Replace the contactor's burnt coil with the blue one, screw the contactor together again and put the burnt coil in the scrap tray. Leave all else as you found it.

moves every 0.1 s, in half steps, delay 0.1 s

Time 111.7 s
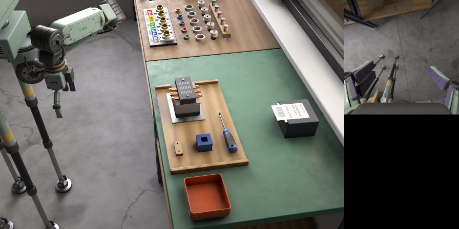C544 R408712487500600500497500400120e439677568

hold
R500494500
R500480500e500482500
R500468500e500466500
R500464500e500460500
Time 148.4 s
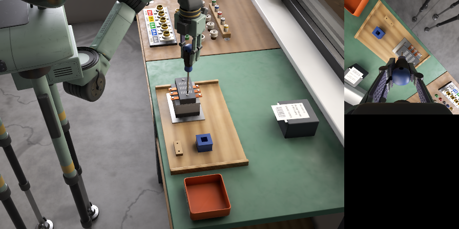C544 R510684514500600500428500569031e462665579

R498500498500622500500e500498498
R498500498500624500500e498498500
R496500498500626500500e498500500
R496498498500624500500e500500500
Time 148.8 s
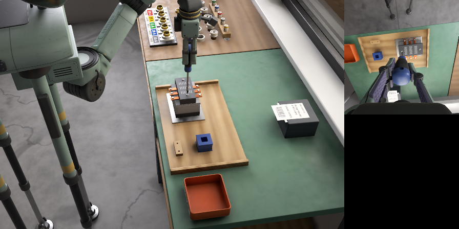C544 R509685513500600500509500600031e463666578

R496498499500624500500e498500502
R496500501500624500500e498500502
R496500501500626500500e498500502
R496500501500626500500e498500502
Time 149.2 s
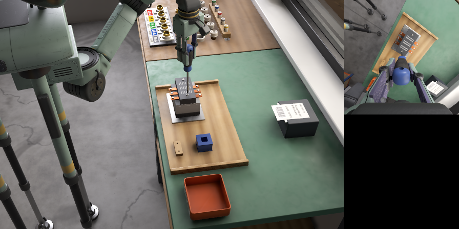C544 R508685513500600500589500546031e463666579

R498500502500626500500e498500502
R498500504502626500500e498502502
R498500504502626500500e498500502
R499500504500622500500e496500503
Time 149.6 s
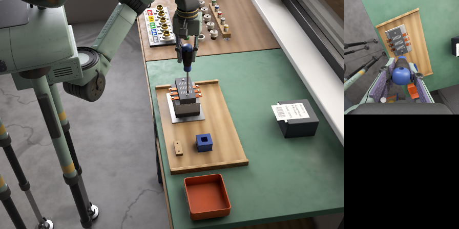C544 R508685514500600500595500468031e462667579

R501500504500624500500e496500503
R501500504500626500500e498502502
R501498504500624500500e498500502
R502498502500616500500e500500500
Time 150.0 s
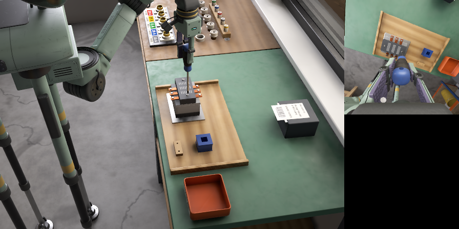C544 R508685515501600500535500406031e462667580

R502500502500574500500e500500500
hold
hold
hold
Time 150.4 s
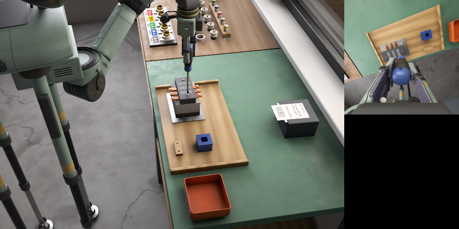C544 R508685515500600499480499402031e462667580

R498506498502500500500
R498510498502498500500
R498512498502476500500
R500508500500448500500
